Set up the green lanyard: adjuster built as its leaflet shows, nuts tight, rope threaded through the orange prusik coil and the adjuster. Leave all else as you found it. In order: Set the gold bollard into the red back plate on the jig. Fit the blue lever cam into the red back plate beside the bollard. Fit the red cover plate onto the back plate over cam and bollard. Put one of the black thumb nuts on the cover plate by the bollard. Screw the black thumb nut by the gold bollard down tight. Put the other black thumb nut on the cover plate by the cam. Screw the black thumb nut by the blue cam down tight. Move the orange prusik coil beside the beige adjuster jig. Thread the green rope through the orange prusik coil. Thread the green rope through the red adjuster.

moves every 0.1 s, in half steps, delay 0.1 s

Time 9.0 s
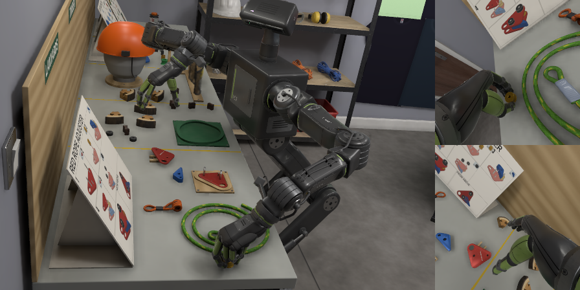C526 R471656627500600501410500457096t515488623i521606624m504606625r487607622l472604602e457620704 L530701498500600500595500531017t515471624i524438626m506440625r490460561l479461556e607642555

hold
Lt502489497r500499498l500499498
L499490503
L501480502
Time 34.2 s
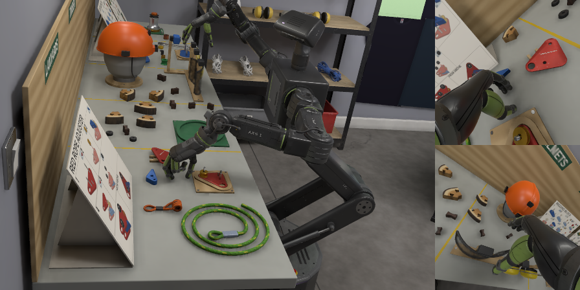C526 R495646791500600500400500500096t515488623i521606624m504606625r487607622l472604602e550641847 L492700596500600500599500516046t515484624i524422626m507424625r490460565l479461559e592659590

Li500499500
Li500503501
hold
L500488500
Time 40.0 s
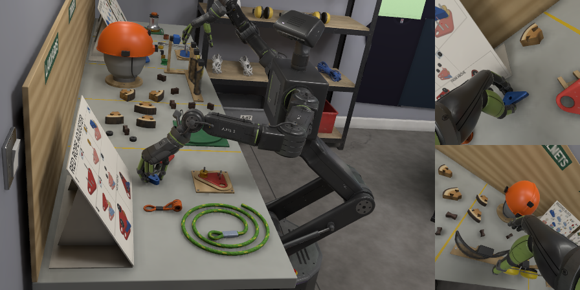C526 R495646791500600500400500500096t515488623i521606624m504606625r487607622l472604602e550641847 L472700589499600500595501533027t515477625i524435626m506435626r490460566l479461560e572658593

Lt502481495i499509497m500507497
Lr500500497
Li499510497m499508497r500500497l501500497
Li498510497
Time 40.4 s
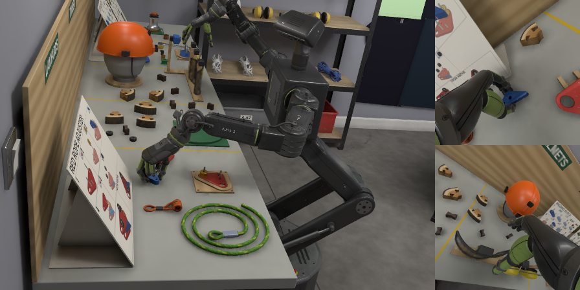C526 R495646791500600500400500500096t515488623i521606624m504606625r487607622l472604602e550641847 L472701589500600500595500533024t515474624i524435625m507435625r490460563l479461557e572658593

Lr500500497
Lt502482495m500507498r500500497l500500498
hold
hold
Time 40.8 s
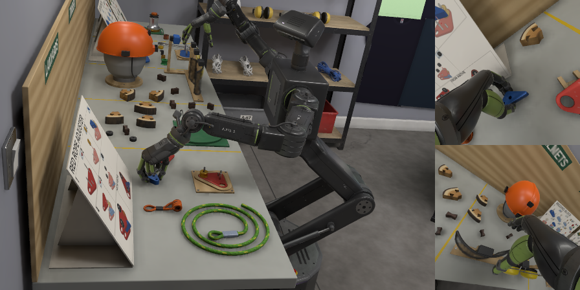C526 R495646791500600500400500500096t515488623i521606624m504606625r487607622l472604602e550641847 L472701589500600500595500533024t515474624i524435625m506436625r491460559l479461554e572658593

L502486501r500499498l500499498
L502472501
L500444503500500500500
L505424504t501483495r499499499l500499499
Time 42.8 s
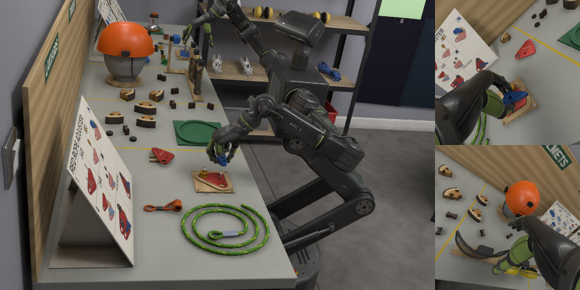C526 R495646791500600500400500500096t515488623i521606624m504606625r487607622l472604602e550641847 L523685602500600500599500511024t515474624i524435625m506436625r490457556l478458551e617665593

L500500500
L497504498500502500500
L495508496
L495510496
L497508498
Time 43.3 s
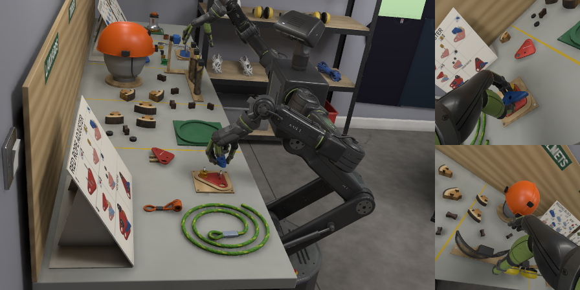C526 R495646791500600500400500500096t515488623i521606624m504606625r487607622l472604602e550641847 L523687602500600500599500510024t515474624i524435625m506436625r490457556l478458551e618665593

L497508500
L499508502
L499510502
L499510502
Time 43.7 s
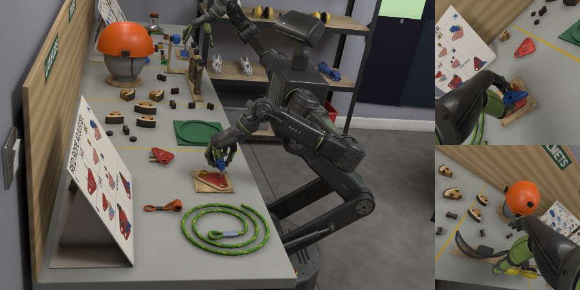C526 R495646791500600500400500500096t515488623i521606624m504606625r487607622l472604602e550641847 L523689601500600500599500510024t515474624i524435625m506436625r490457556l478458551e618665593

L499510502
L500508500
L500510500
L500510500t503483496i498511497m500508497
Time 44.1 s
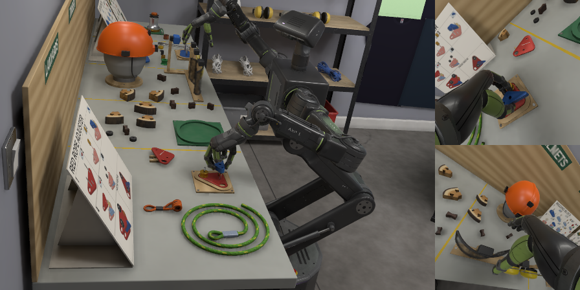C526 R495646791500600500400500500096t515488623i521606624m504606625r487607622l472604602e550641847 L523691601500600500599500510024t514474624i524435625m506435625r490457556l478458551e619665593

L500510503
L500510503
L500510500
L500510500
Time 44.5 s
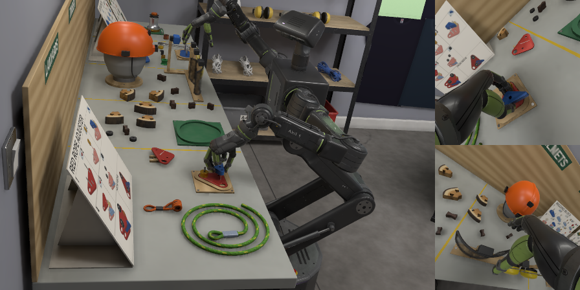C526 R495646791500600500400500500096t515488623i521606624m504606625r487607622l472604602e550641847 L523694602500600500599500510024t515474624i524435626m506436625r490457556l478458551e620665594

L500508500
L500508500
L500510500
L499510502
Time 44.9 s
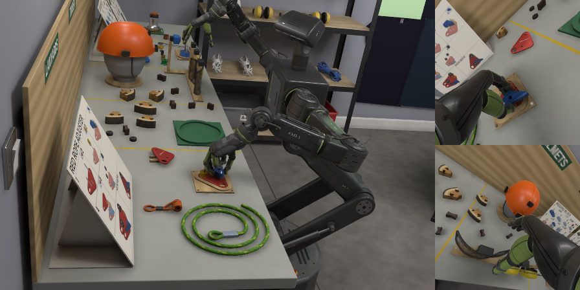C526 R495646791500600500400500500096t515488623i521606624m504606625r487607622l472604602e550641847 L523696601500600500599500510024t515474624i524435626m506436625r490457556l478458551e620665594

L500510503
L502498501
hold
hold
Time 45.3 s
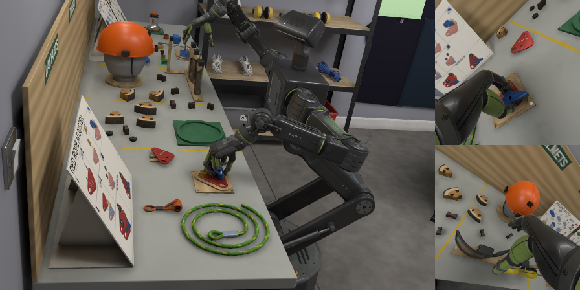C526 R495646791500600500400500500096t515488623i521606624m504606625r487607622l472604602e550641847 L523696601499600500599501510024t515474624i524435626m506435625r490457556l478458551e621665594

hold
hold
hold
Lt501491498i499506499m500504499
L502498501t499500500i500501500m500501500
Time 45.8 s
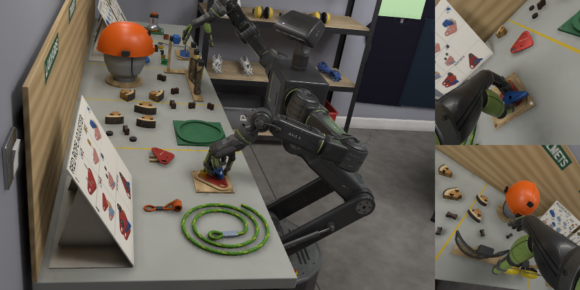C526 R495646791500600500400500500096t515488623i521606624m504606625r487607622l472604602e550641847 L523696601500600500599500510024t515474624i524435626m506436625r490457556l478458551e621665594

Lt500502500i500498500m500498500
L503494502t500503500i500497500m500497500
L502472501
L496448502499504502500t501500500i500500499m500500499
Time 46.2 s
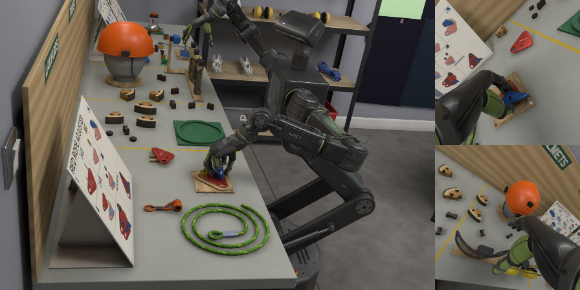C526 R495646791500600500400500500096t515488623i521606624m504606625r487607622l472604602e550641847 L523695602500600500599500510030t515477625i524432626m506432626r490457556l478458551e620665594

L478448513494524501500t500511500i499488499m500488500r500502502l500501501
L460462527488548499500t500522500i500476499m500476500r500502506l501502505
L444478535484564501500t500532499i500467500m500467501r500500505l500501504
L437486538483572502500t500526498m500472499r500501503l501502504
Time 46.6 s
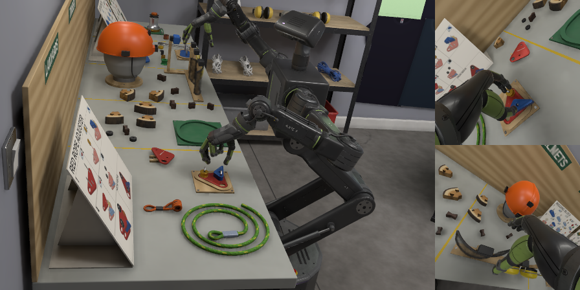C526 R495646791500600500400500500096t515488623i521606624m504606625r487607622l472604602e550641847 L517686605499600494599500486061t515491625i524415626m506416626r490459560l479460554e610662591

L436492539484576505500m500484499r500500502l501502503
L437496541484576508500i500495498r500500502l501501503
L436500539490576507500r500500502
L435502537496578505500r500500502
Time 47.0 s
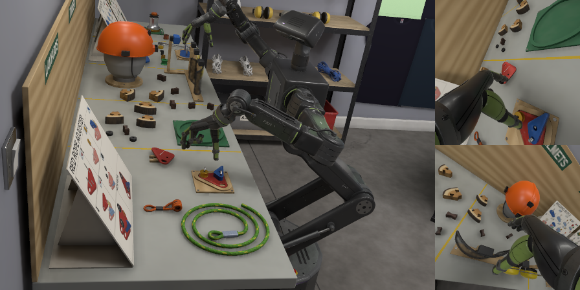C526 R495646791500600500400500500096t515488623i521606624m504606625r487607622l472604602e550641847 L503685613490598485577498436096t515512623i524397625m506394625r490459563l479461558e593658590

L435506537499578504500i500497499r500500502l500500501e403480513
L434510535499578504500r500500502l500500501
L434510535500578503500l500500501
L438512536500574503500r500501501
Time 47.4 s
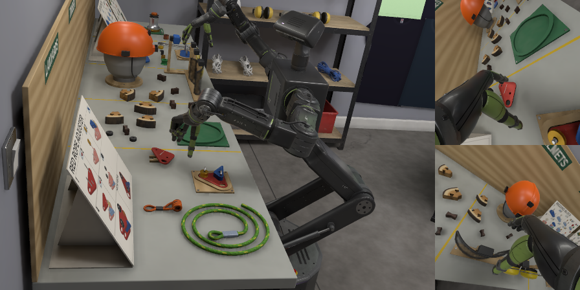C526 R495646791500600500400500500096t515488623i521606624m504606625r487607622l472604602e550641847 L489687621482598493529498404096t515512623i524396625m506394625r490459565l479461559e570655594

L460506523500546503500
L487502508499516502500
L503498500499502502500
hold
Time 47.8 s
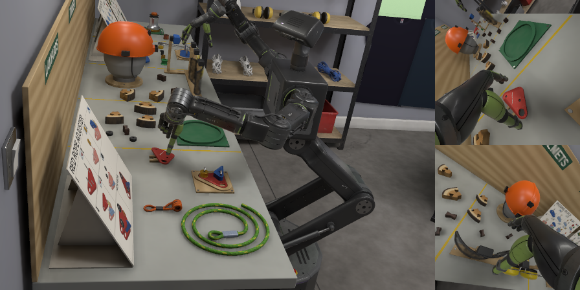C526 R494646791500600500400500500096t515488623i521606624m504606625r487607622l472604602e550641847 L481689625481598498502499400096t515512623i524396625m506394625r490460566l479461559e560654598

hold
hold
hold
hold
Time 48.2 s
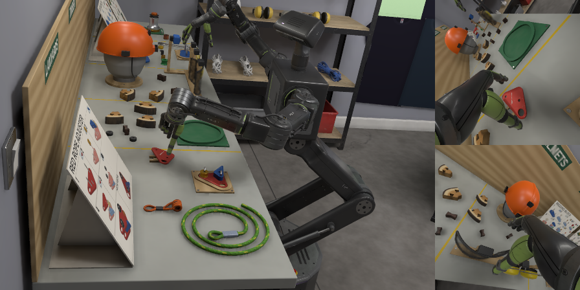C526 R495646791500600500400500500096t515488623i521606624m504606625r487607622l472604602e550641847 L482689625481598498502498400096t515512623i524396625m506394625r490460566l479461559e560655598

hold
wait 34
L491514498
L482532497
L482538497
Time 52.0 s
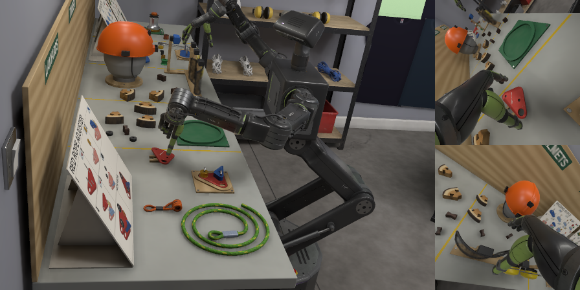C526 R495646791500600500400500500096t515488623i521606624m504606625r487607622l472604602e550641847 L481690625481598498502498400096t515512623i524396625m506394625r490460566l479461559e560655598

L488532499
L497518500
hold
hold
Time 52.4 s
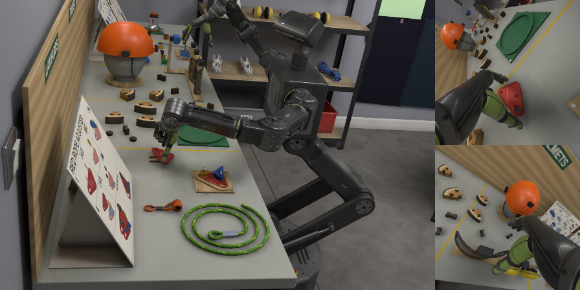C526 R494646791500600500400500500096t515488623i521606624m504606625r487607622l472604602e550641847 L478697624481598498502498400096t515512623i524396625m506394625r490460566l479461559e558657599

hold
hold
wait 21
L499504502498500499500
L498510503
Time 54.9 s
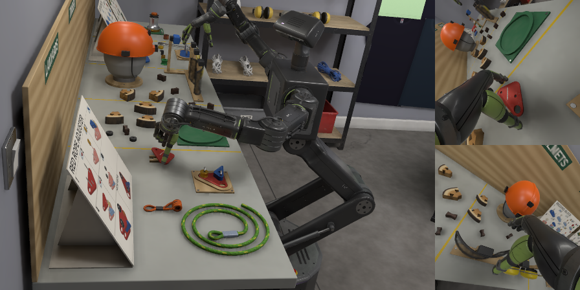C526 R495646791500600500400500500096t515488623i521606624m504606625r487607622l472604602e550641847 L478698624481598498502498400096t515512623i524396625m506394625r490460566l479461559e558657599

L498514503
L497512500
L500506500
hold
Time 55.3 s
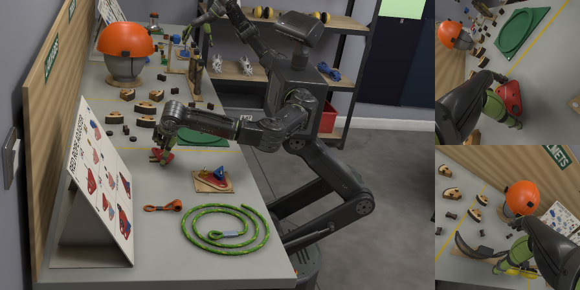C526 R495646791500600500400500500096t515488623i521606624m504606625r487607622l472604602e550641847 L477700624481598497502498400096t515512623i524396625m506394625r490460566l479461559e557658599

L503498500
Lt500490501i500505500m500506500
Li500505500
L502498501i500503500
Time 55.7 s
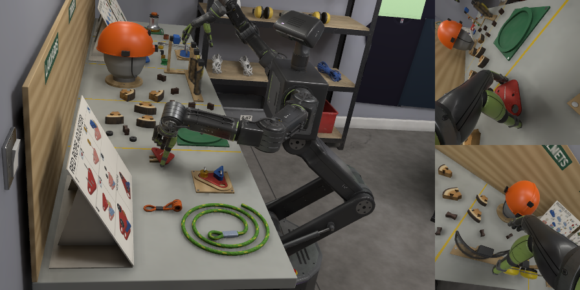C526 R495646791500600500400500500096t515488623i521606624m504606625r487607622l472604602e550641847 L477701624481598497502498400094t515507624i524400626m506397625r490460566l479461559e557658599

Lt500497501i500495499m500501501
Lt500488502i500499500m500506501r500500499l500500499
Lt501477502i500505501m500511500r500500497l500500498
Lt501470501i499512503m500515500l501500497
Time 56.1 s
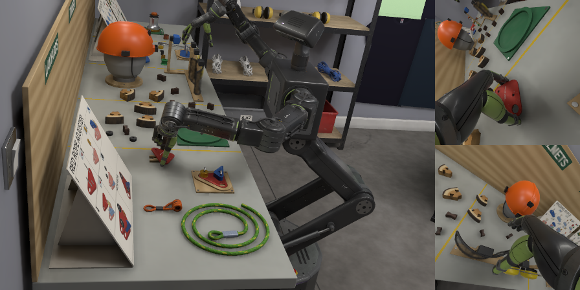C526 R495646791500600500400500500096t515488623i521606624m504606625r487607622l472604602e550641847 L477701624481598497502498400089t515504624i524400626m506398626r490460565l479461559e557658599

Lm500516500r500500497
Lt500473500r500500497l501499497
Lr500500497
Lr500500497l500500498
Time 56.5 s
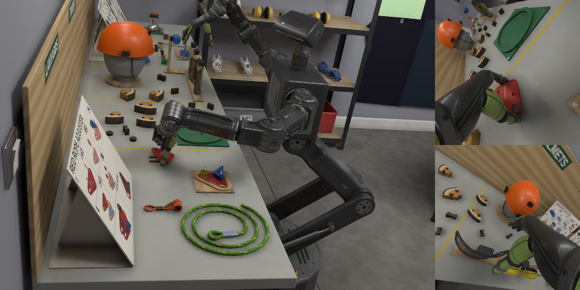C526 R495646791500600500400500500096t515488623i521606624m504606625r487607622l472604602e550641847 L478701624481598497502498400087t515502625i523401626m506399625r490460560l479460555e557658599

Li500512502r500500497l500500498
hold
hold
L502492501r499499498l500499498
L502484501501500498500
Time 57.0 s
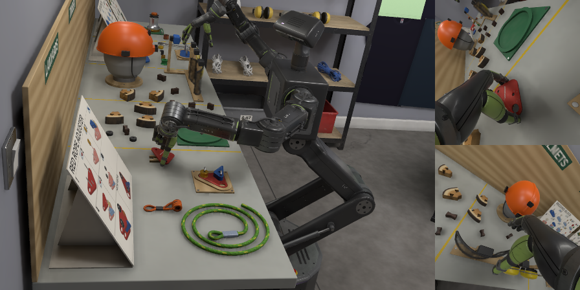C526 R495646791500600500400500500096t515488623i521606624m504606625r487607622l472604602e550641847 L478700624481598497502498400087t515502625i524401626m506399625r490460558l479460553e557658599

L500474500502500491500
L498468499502500484500r500498499l500499499
L496464499504500478500
L496466499506500475500e451476536
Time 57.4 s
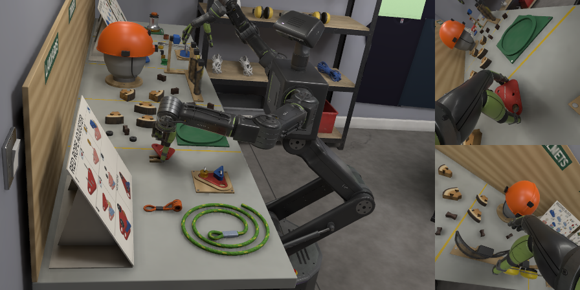C526 R495646791500600500400500500096t515488623i521606624m504606625r487607622l472604602e550641847 L477695624492600500502500400087t515502625i524401626m506399625r490458556l478459551e551656603

L499478502503500482500
L502490501
hold
hold
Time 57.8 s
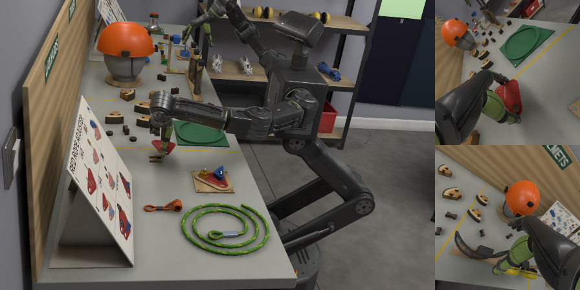C526 R495646791500600500400500500096t515488623i521606624m504606625r487607622l472604602e550641847 L477692624500600501502501400087t515502625i524401626m506399625r490458556l478459551e547653606

L508468496
L517440490500498500500
L542442474500490500500
L568464459500480500500
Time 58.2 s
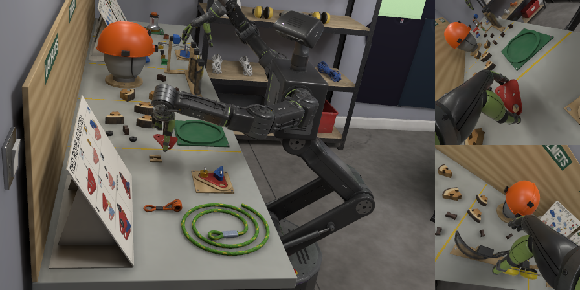C526 R494646791500600500400500500096t515488623i521606624m504606625r487607622l472604602e550641847 L481683622500600501505501400087t515502625i524401626m506399625r490458556l478459551e551651604

L584480448500476500500
L587488447500476500500
L584494448500476500500
L581500448501476498500
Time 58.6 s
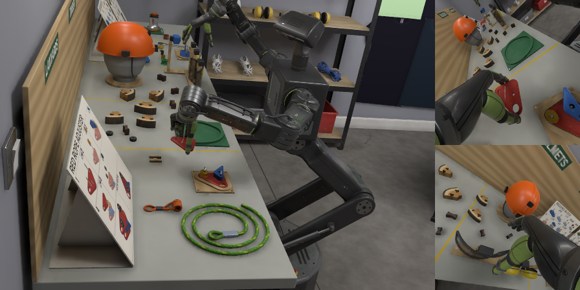C526 R495646791500600500400500500096t515488623i521606624m504606625r487607622l472604602e550641847 L499681610499600500523501403087t515502625i524401626m506399625r490458556l478459551e572654593

L583506449501476498500
L583512449501478498500
L583514449500478500500
L577514453500478500500
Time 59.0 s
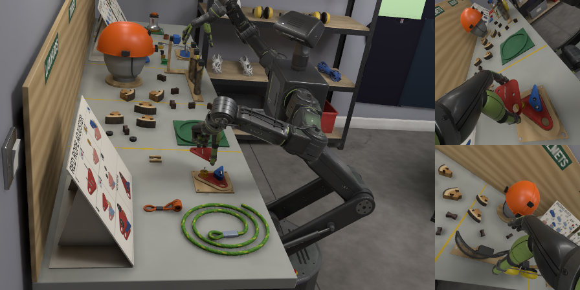C526 R495646791500600500400500500096t515488623i521606624m504606625r487607622l472604602e550641847 L516683599499600501539501408087t515502625i524401626m506399625r490458556l478459551e592658590

L549508471500486500500
hold
L499498502
hold
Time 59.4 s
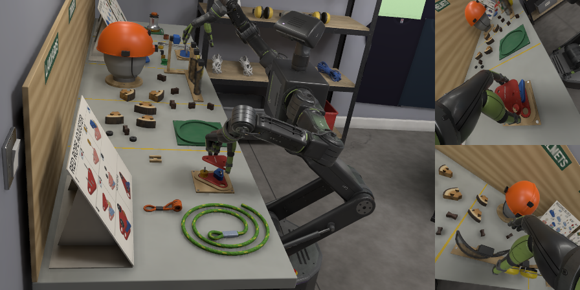C526 R495646791500600500400500500096t515488623i521606624m504606625r487607622l472604602e550641847 L523685595499600501545501411087t515502625i524401626m506399625r490458556l478459551e599660590

hold
hold
L498506499
L498516499
L498522499501500498500
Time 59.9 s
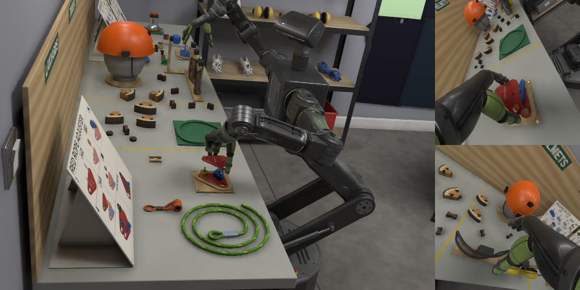C526 R495646791500600500400500500096t515488623i521606624m504606625r487607622l472604602e550641847 L522686595499600501545501411087t515502625i524401626m506399625r490458556l478459551e599660590

L498520499
L498510499
hold
L499498502
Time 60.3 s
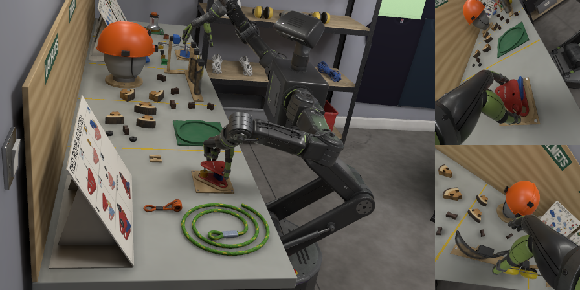C526 R495646791500600500400500500096t515488623i521606624m504606625r487607622l472604602e550641847 L522689595500600501545501411087t515502625i524401626m506399625r490458556l478459551e599660590

hold
Lt499474500i499513502r500499500
hold
hold
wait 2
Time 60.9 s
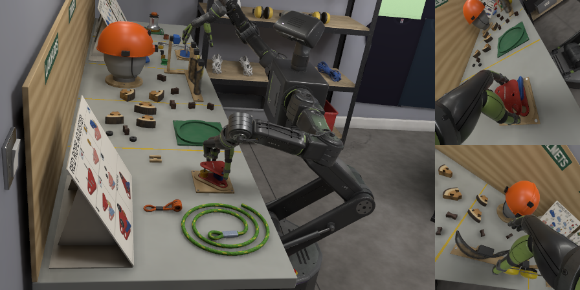C526 R495646791500600500400500500096t515488623i521606624m504606625r487607622l472604602e550641847 L522689595500600501545501411087t514502624i524402626m506399625r490457556l478459551e599660590

L499500502
L499504502t502474500
L500506503
L500508503
L499508502
